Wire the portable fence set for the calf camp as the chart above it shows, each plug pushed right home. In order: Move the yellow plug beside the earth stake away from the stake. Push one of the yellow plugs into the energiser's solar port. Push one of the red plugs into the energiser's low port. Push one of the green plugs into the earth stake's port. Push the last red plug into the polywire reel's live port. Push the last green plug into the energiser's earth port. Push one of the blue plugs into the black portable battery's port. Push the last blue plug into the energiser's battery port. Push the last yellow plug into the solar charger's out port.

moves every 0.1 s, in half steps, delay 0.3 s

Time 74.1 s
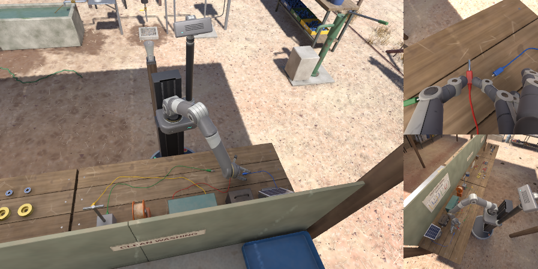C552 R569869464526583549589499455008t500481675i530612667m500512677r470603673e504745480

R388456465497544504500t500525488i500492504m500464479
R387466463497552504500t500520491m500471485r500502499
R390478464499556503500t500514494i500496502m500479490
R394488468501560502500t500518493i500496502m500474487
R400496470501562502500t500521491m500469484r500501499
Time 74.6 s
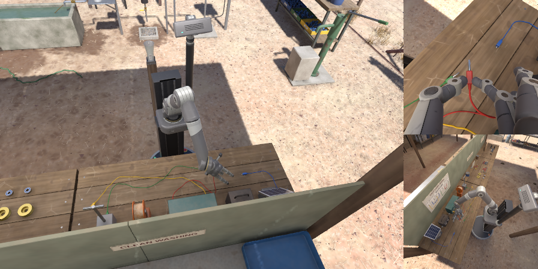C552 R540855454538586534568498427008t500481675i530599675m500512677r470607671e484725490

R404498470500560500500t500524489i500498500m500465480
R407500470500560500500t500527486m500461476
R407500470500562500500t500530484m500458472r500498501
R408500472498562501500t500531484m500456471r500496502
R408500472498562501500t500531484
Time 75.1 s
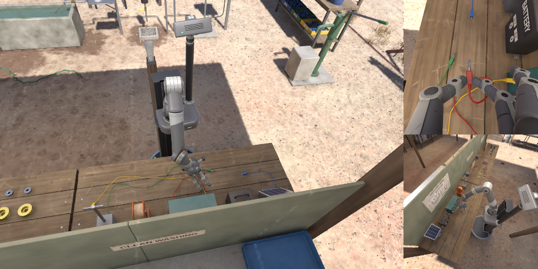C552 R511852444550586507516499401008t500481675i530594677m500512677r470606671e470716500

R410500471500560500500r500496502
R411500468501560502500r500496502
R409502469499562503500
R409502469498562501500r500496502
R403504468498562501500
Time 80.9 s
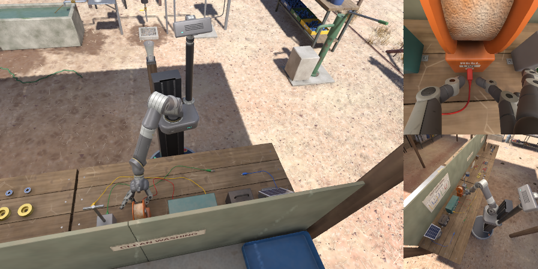C552 R422866398505580441401497487023t500476675i530615665m500522678r470612666e451728483

R598468568497470499500i500502498r500501499
R599478567497464499500
R601486566498458496500i500503497
R600492569498454496500
R600496569495450496500
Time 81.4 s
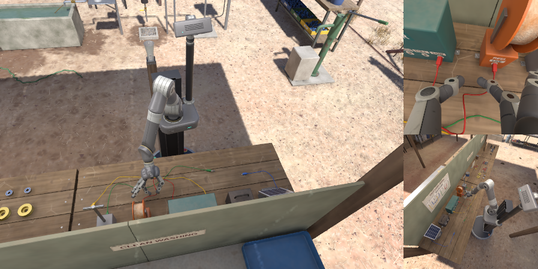C552 R442854414515579441404497471027t500474676i530622659m500524678r470624657e457715500

R602500568497448495500
R601502566497448495500
R603504565497448495500i500504496
R604506567499448494500
R601512566499452494500
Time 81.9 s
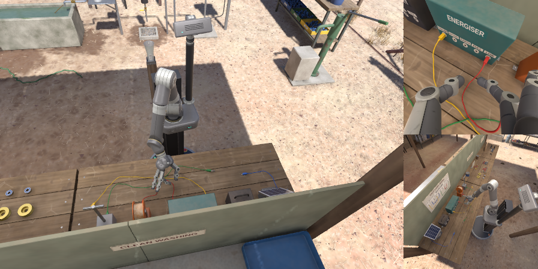C552 R470852433541577451425497433027t500474676i530622659m500525678r470624657e458711509

R601520566499454494500e509512475
R600530564500460496500
R597540562500466496500
R591550560500474496500
R583558553501482497500
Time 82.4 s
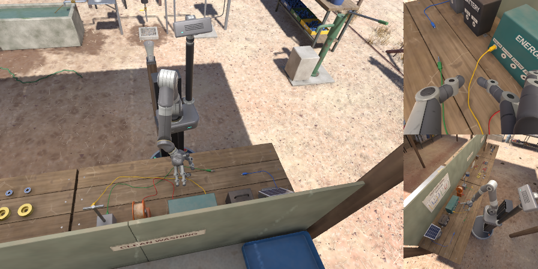C552 R499854452562574473463497407027t500474676i530622659m500525678r470624657e461712507

R569554545501486497500
R549540533499492498500
R527522520499496498500
R509508509
hold
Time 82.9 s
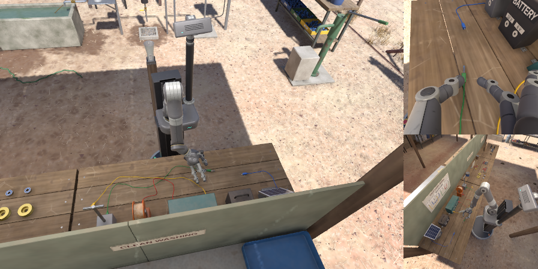C552 R523868468568572488485498401027t500474676i530622659m500525678r470624657e470721492

hold
R500500500
R500512500
R498534501501498502500
R498544501
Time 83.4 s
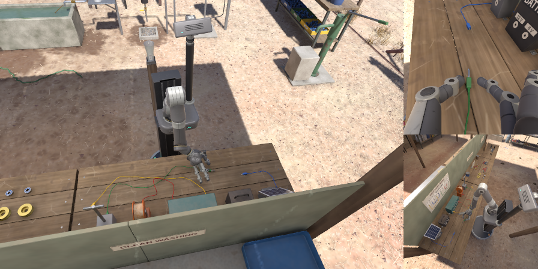C552 R526871470569572489487497401027t500474676i530622659m500525678r470624657e473723489

R500538500
R500530500t500504500i500503498m500495500
R498526501
R498520501t500504500m500495500
Rt500504500m500495500
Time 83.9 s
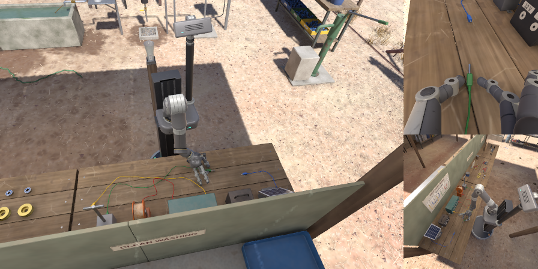C552 R526880470569572490488498401027t500474676i530622659m500524678r470624657e475730481

Rt500504501m500495500
Rm500495500
Rt500504501m500494500
Rt500505500m500494500
Rt500507497i500499501m500491496r500499501
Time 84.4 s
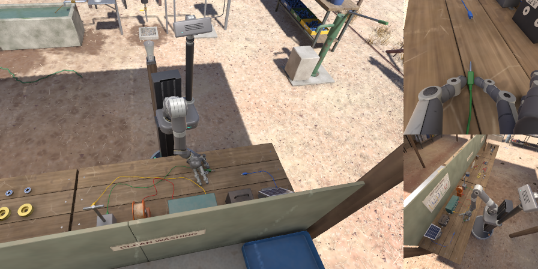C552 R526882471569572490488498401015t500479676i530624657m500517678r470624657e476734478

Rt500519491i500494505m500473485r500495504
R502494495t500530484i500493506m500458472r500493506
R500470496499500503500t500533482i500492506m500455470r500493506
R498444496504500503500t500530484i500492506m500458473r500492506
R494428492510502506500t500525488i500492506m500464479r500492506
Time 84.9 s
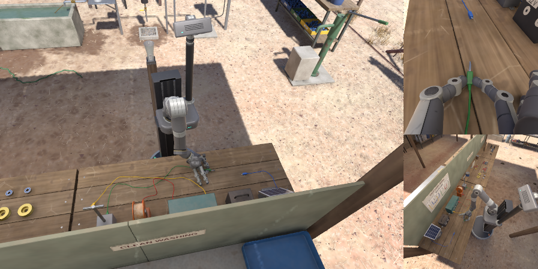C552 R526882471569572491488498401009t500481676i530622659m500513678r470622659e476734478

R492422486515504508500t500528486i500492505m500459474r500492506
R491422482516504509500t500531484i500492505m500455470r500492505
R491424482516502509500i500492505r500492505
R491426482518502508500i500492505
R487428480520504512500i500492505r500494504
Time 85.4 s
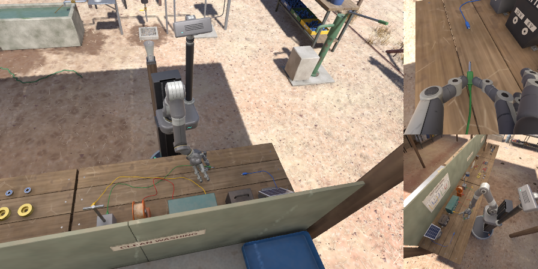C552 R525865468565576495486506401008t500482675i530610668m500513677r470611668e472720495

R484430474522506515500i500492504r500495503
R482434471523508517500
R478444467523512522500r500499500
R472466456521520532500i500497501
R465486446519526540500r500499500
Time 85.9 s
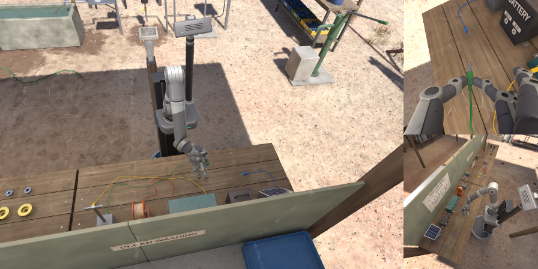C552 R521845463556583506479521405008t500482675i530598675m500513677r470601674e470709515

R462496441510536540500r500497501
R459500440496544539500
R459500445481548533500r500496501
R462500450470550525500
R463504456464550513500
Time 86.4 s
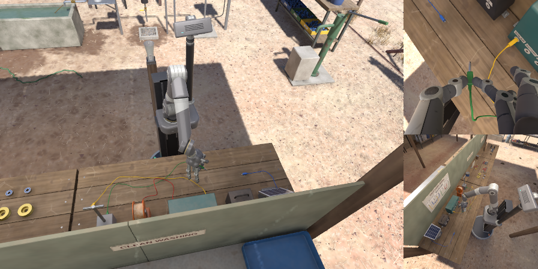C552 R511839449530595508448523418008t500482675i530594676m500513677r470598675e473709517

R467508459458546502500
R474520469464536497500
R481532478471526493500
R483540482476522493500
R482542483477522492500
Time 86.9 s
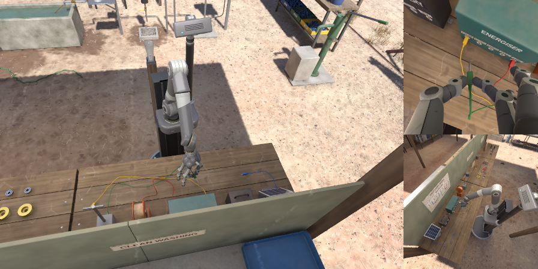C552 R501840436514594470415495447008t500482675i530594676m500513677r470595676e474707525

R484542486480518493500
R485544490483514493500e493514449
R490544490483512493500e499518446
R493544490484512491500e503524442
R491544491485512492500e506528440
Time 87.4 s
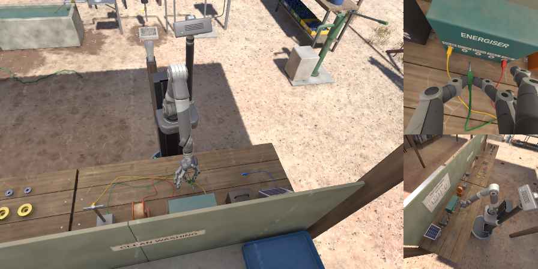C552 R497851430512585449406493466008t500482675i530594676m500513677r470595676e474708518

R492544489485512492500e510534434
R494552480485512492500e517546421
R497556472487510493500e519554417
R501546468
R503530471497502499500t500528486m500459474r500499501
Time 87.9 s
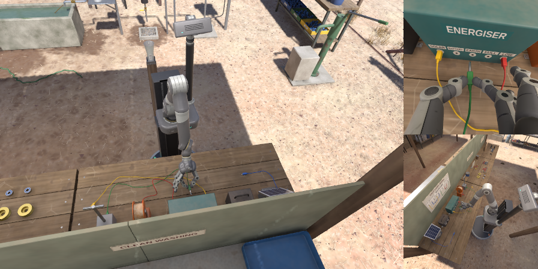C552 R495863427511575435403496478008t500482675i530594676m500513677r470595676e475716502

Rt500531484m500456471
R501502497
Rt500526487i500498501m500462477r500497501
Rt500521491i500493503m500469483r500493503
R501500497t500515494m500476489
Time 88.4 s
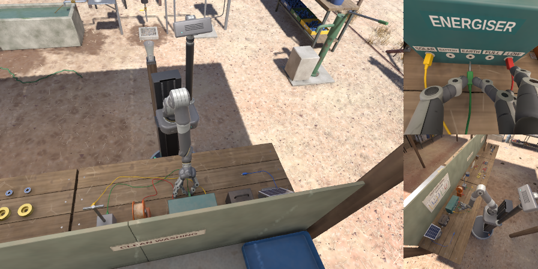C552 R495872420511572432402497482008t500482675i530594676m500513677r470595676e478725488

R502500487498502501500i500498501m500478490r500498501
R505500479498506501500t500515494i500503499r500502499
R507500478r500504498
R504500482i500504498r500504498
R503500480
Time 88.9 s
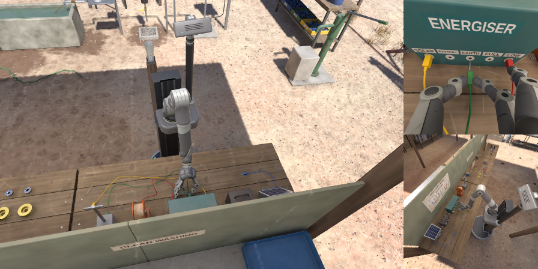C552 R496872419510572431402497483009t500481675i530589679m500513678r470589679e479726487

R506500477
R507500478500502500500
R505498479499504498500t500517493i500501500m500474487r500501500
R505500479500506500500t500521491m500469483
R504500478500506500500t500524489m500465480
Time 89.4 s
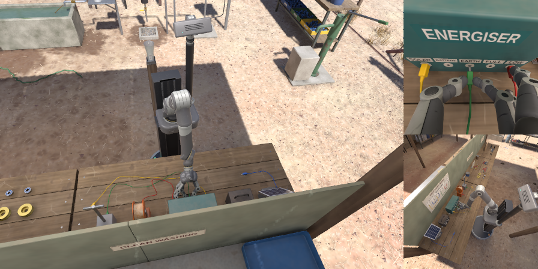C552 R497872413508572431401497485009t500481675i530594677m500513678r470593676e480727486

R506500474497508499500t500527487m500461476
R506500469497508499500t500529485m500457472
R505502472500506500500t500531484m500454470
R506502477498506501500m500454469
R504500478
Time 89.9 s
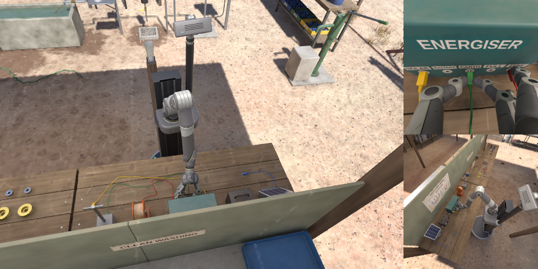C552 R498872410505572431400497491008t500482675i530595676m500513677r470594676e483728486

R503500480
R500498491
R497498499
R497498499
R497498499
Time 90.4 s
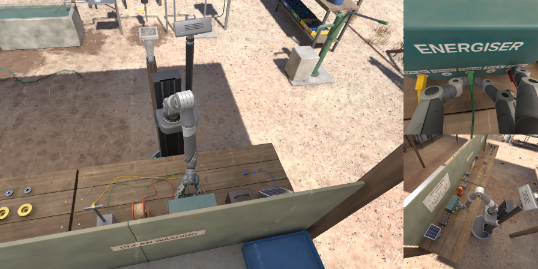C552 R498872409502572431400497494007t500483674i530595677m500514678r470594676e485729486

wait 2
Rt500520491m500468483
Rt500505498m500492497
Rt500499500m500501500
Rt500498500m500502500
Rt500497500m500502500
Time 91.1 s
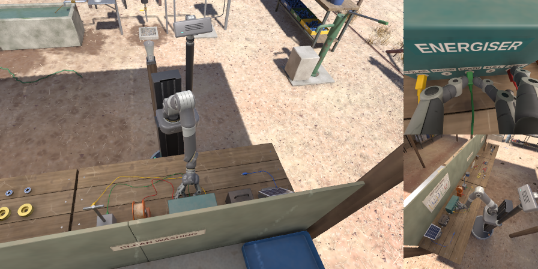C552 R498872409502572430400497493008t500483674i530595677m500514678r470594676e485729486

hold
Rt500498500m500501500
hold
R500496504
R498480517i500502499m500501500r500502499
R498462530502502499500t500496501i500516492m500507500r500515492
R506452545502504495500i500522487r500517491
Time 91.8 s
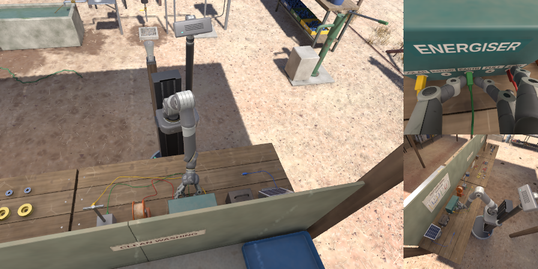C552 R498872409502571430400497494016t500478675i530595677m500517678r470594676e485728486

R521446557503508489500t500496501i500522486r500520488
R543444572507516483500i500515488r500516489
R563444580510522476500i500510492r500513490
R584454573512526471500r500508493
R602466559513530466500t500499500i500505496
